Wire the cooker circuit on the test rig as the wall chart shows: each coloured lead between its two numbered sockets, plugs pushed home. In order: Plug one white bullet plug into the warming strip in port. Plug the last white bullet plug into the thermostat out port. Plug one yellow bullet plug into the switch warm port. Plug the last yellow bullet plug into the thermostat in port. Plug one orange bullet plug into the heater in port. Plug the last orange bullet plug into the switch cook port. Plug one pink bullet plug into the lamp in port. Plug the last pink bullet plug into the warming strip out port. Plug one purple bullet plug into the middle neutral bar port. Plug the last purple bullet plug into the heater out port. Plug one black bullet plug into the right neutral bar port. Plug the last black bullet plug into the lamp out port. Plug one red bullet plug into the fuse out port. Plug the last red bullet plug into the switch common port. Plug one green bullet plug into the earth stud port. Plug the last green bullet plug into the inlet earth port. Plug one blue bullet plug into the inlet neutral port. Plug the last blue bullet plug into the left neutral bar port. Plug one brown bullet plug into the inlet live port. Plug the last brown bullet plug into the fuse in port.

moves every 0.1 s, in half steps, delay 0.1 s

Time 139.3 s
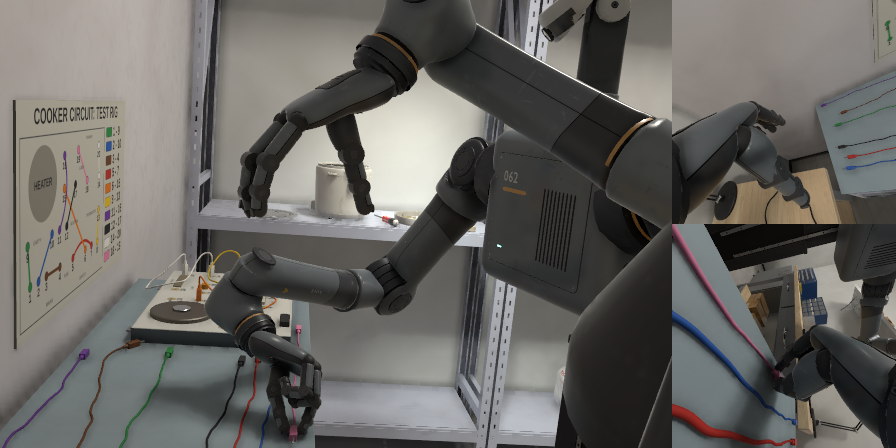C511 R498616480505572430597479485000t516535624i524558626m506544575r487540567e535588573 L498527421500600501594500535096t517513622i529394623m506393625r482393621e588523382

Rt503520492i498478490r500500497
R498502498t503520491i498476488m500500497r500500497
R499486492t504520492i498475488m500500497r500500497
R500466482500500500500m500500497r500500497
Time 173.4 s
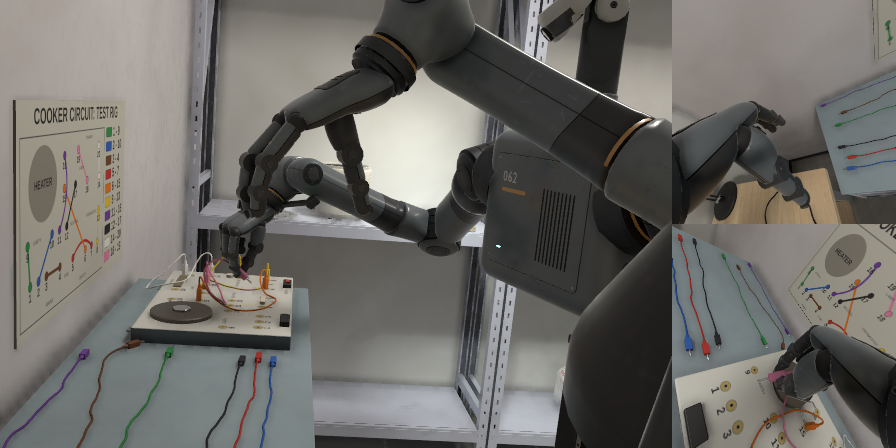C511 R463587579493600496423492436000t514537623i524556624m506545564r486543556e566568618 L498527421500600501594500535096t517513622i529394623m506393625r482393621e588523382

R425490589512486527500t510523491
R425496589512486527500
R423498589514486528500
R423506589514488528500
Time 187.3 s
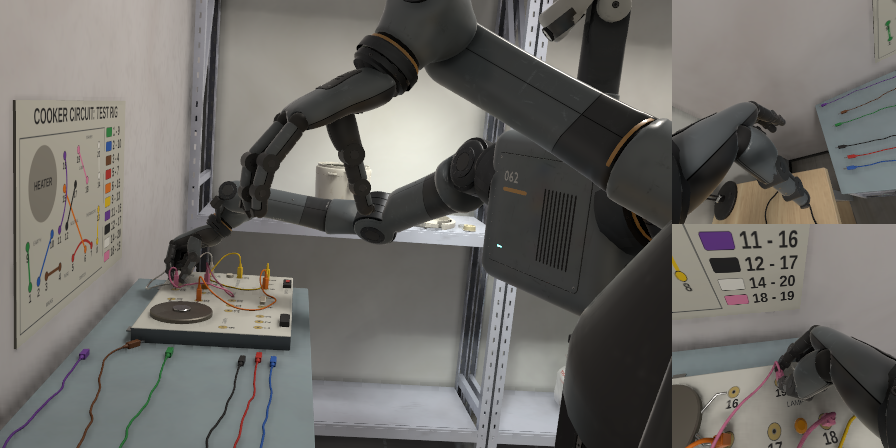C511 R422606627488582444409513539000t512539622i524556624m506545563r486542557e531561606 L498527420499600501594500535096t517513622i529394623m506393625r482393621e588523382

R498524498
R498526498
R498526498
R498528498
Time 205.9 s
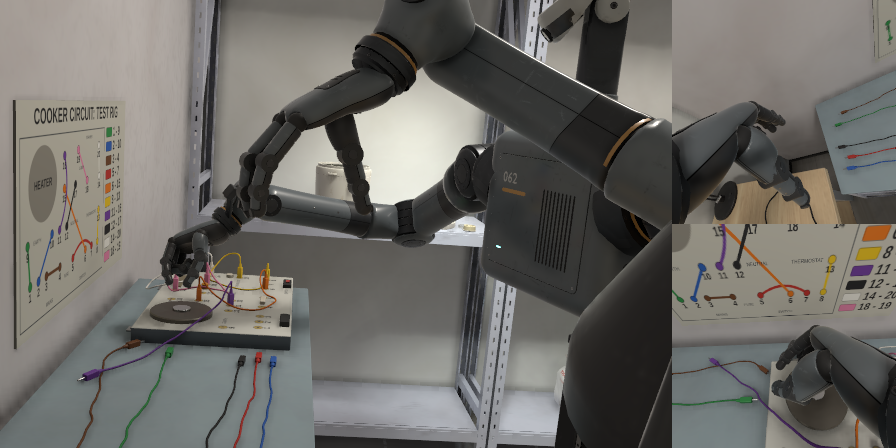C511 R435592565492579440405512529007t517530624i525563625m506544575r487540566e550564616 L498527421500600501594500535096t517513622i529394623m506393625r482393621e588523382

R448522386507536495500
R450526388505536495500
R453532389505534495500
R453536393505532495500
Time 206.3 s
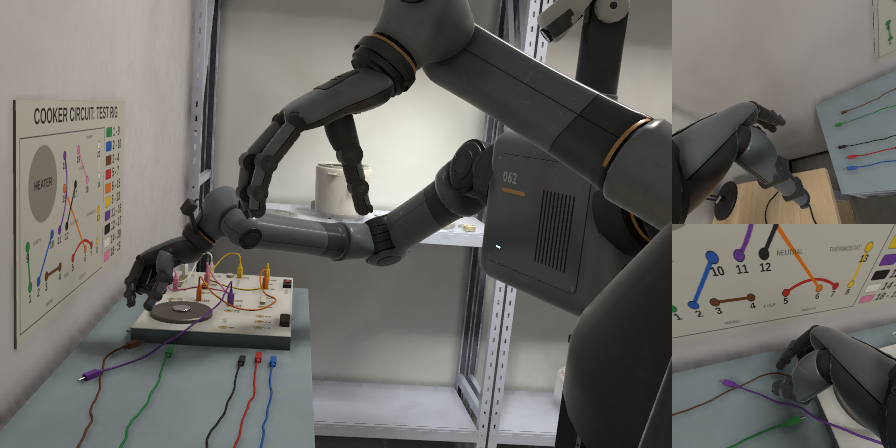C511 R424596541481582447416514552007t517530624i525563625m506544575r487540566e534571601 L498528421500600501594500535096t517513622i529394623m506393625r482393621e588523382

R459546407505528493500
R468554426503524495500
R480554454502516498500
R491548477
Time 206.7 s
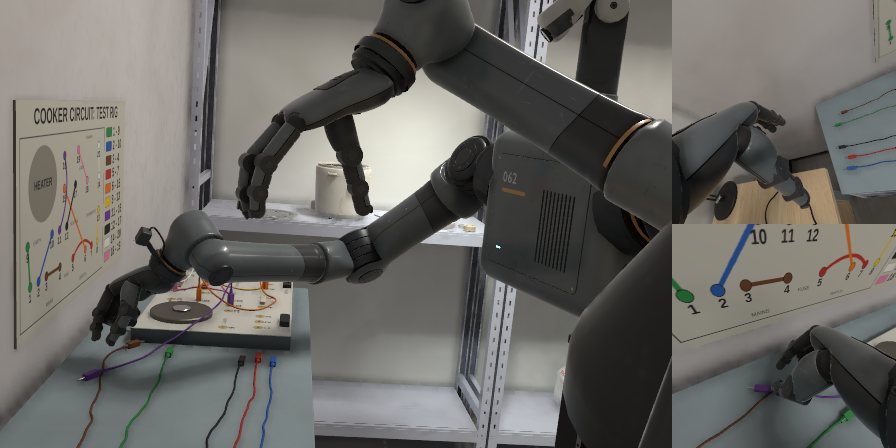C511 R416606522475585453428516568007t517530624i525563625m506544575r487540566e522576580 L498528420500600501594500535096t517513622i529394623m506393625r482393621e588523382

R497530492
R500512498
hold
hold
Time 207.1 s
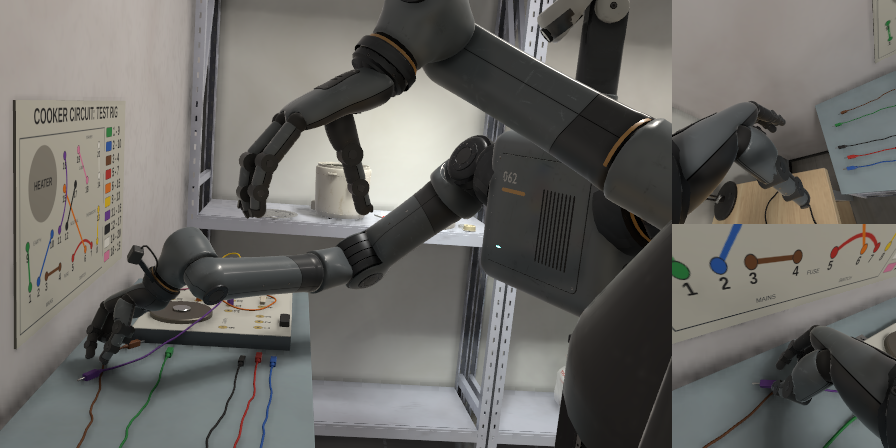C511 R415612521474585454429516569007t517530624i525563625m506544575r487540566e522577575 L498527421500600501594500535096t517513622i529394623m506393625r482393621e588523382

R499512494
R499520490502500500500
R498522488
R498520488
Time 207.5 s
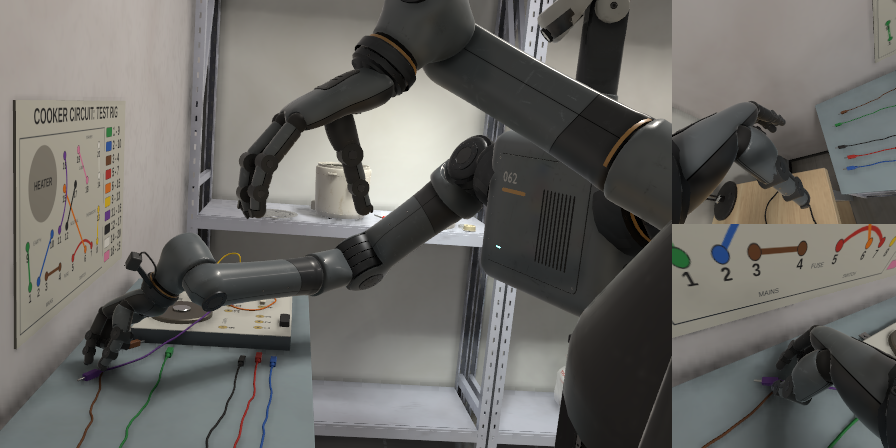C511 R415614519474585455429515569007t517530624i525563625m506544575r487540566e521578574 L498528421500600501594500535096t517513622i529394623m506393625r482393621e588523382

R501518492
R500512498
R500508500
hold
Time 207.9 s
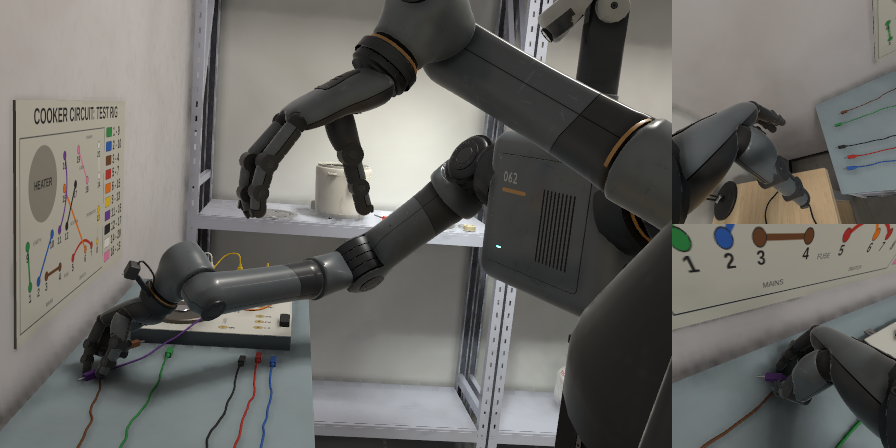C511 R415617518474585454429515569007t517530624i525563625m506544575r487540566e522578572 L498527421500600501594500535096t517513622i529394623m506393625r482393621e588523382

R500508500
Rt500501500
Rt500504500i500498501
Rt500506500i499496501
R500510500t500506500i499495500
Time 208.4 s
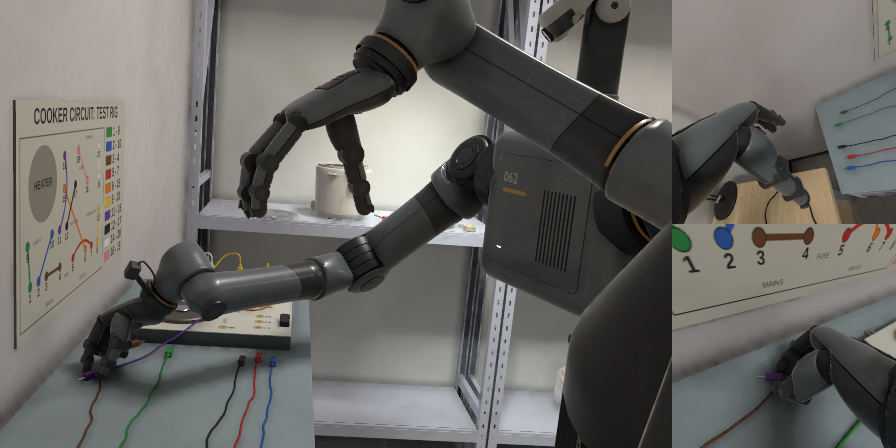C511 R415617518474585454429515569006t517530624i525562625m506544575r487540566e522578572 L498527421500600501594500535096t517513622i529394623m506393625r482393621e588523382

R500512500t500507499i499492499
Rt500508499i499492499
Rt500503499i500497499
Rt501513497i499489496m500500499r500500499
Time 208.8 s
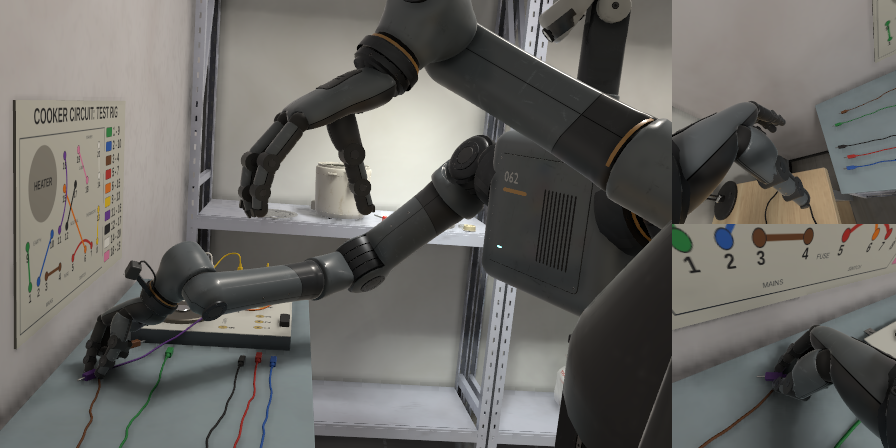C511 R415617518474585454429515569000t517534624i524557626m506544575r487540566e522578572 L498527421499600501594500535096t517513622i529394623m506393625r482393621e588523382

Rt502522492i498480491m500500497r500500497
Rt503528489i498475488
R498508502m500500497r500500497
R499484506m500500497r500500497
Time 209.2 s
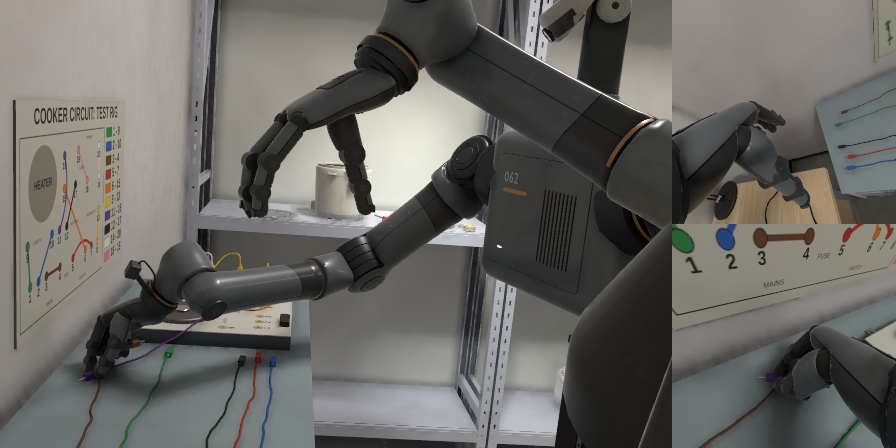C511 R415617517474585454429515569000t516535624i524555625m506544572r487540564e522578572 L498527420500600501594500535096t517513622i529394623m506393625r482393621e588523382

R500456514502498500500m500500497r500500497e495488521
R501432526504488497500t506522492i498480490m500500497r500500497e489476536
R501424540509478491500t507519494i499482492m500500497r500500497
R501426552514466486500t507516495i499485493m500500497
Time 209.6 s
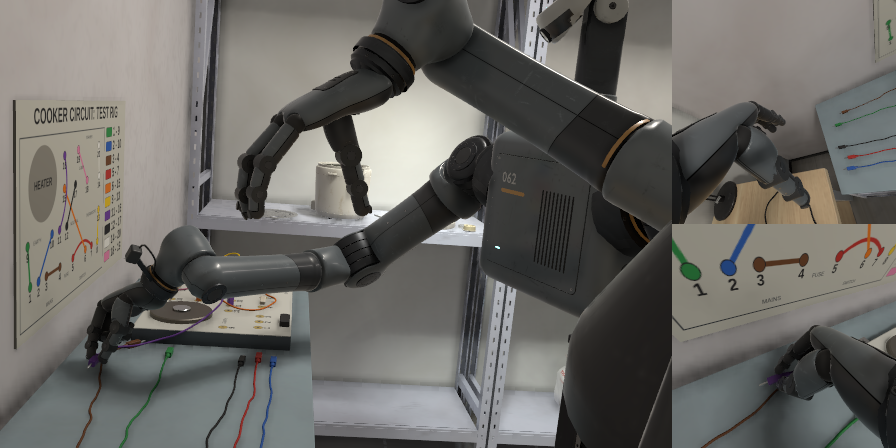C511 R415609520476586455427515566000t511537623i524554625m506544569r487540560e520576576 L498528421500600501594500535096t517513622i529394623m506393625r482393621e588523382

R500434559518458483500t507519494i498482492m500500497r500501498
R498446563520454483500t507521492i498480490m500500497
R499454565520452485500t508523491i498478489m500501498r500501499
R501462566520450487500t508524490i498477488r500501499
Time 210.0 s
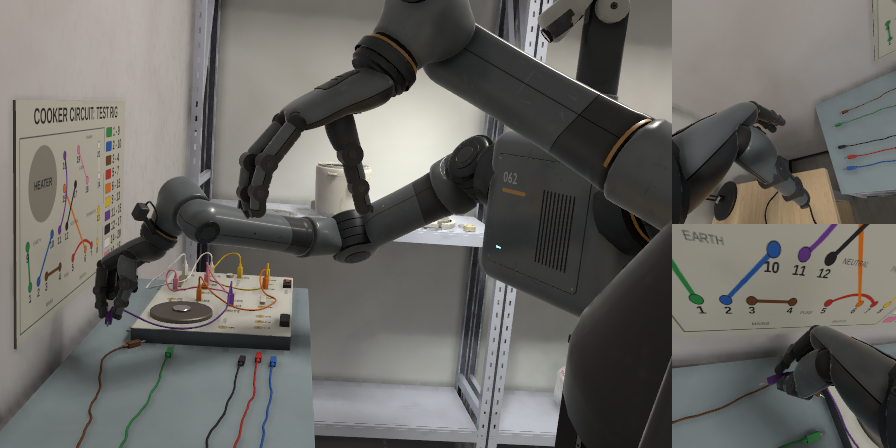C511 R416595533498593462412516545000t511537623i524555625m506544565r487541558e516566585 L498528421500600501594500535096t517513622i529394623m506393625r482393621e588523382

R501468566519450491500t508521492i498480490m500501499r500501499
R503474566517450494500t508522492i498478489r500501499
R503480566518450498500t509523491i498477488
R505482566518450502500
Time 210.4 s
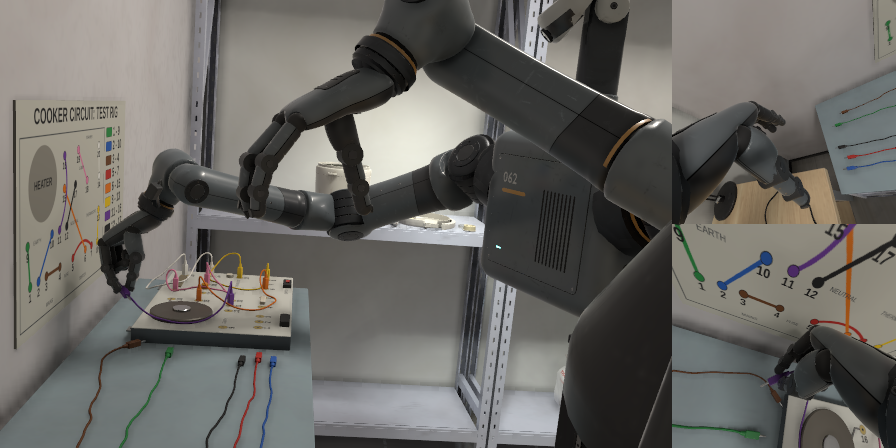C511 R416589548515597479402518512000t510538623i524554625m506545563r486542556e515557591 L498528421500600501594500535096t517513622i529394623m506393625r482393621e588523382

R507486568517450504500
R507488568515450508500
R507490568514450512500
R509492565514450516500
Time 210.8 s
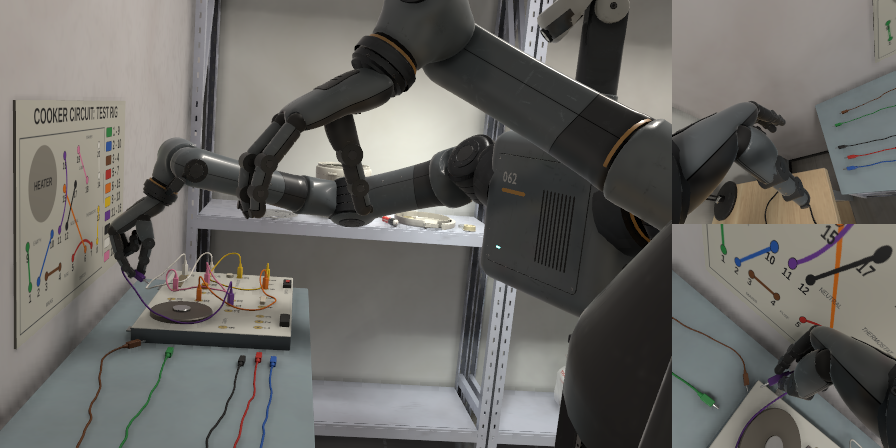C511 R417586563516599498404515478000t510538623i524554625m506545563r486543556e517551598 L498528421500600501594500535096t517513622i529394623m506393625r482393621e588523382

R511494565513452520500
R513498565511454523500e540486545
R513500567509454525500
R513502567508454529500
